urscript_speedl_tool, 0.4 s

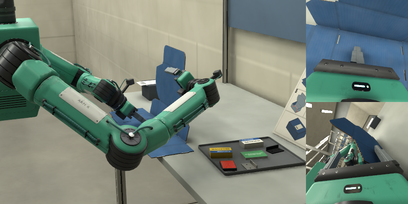R 77 397 1692, -40 4 92, 57 79 21, 110. L -55 584 1837, 69 68 25, 33 0 -94, 0. Base. Camera 602, -1 27 96, 100 3 0

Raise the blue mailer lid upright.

speedl(in_tool([-0.186, -0.101, 0.015, -0.12, -0.05, -0.60]), a=5) # right
rq_move(0) # right
speedl(in_tool([0.000, 0.000, 0.000, 0.00, 0.00, 0.00]), a=5) # left
rq_move(255) # left
set_base([0.000, 0.000, 0.000])
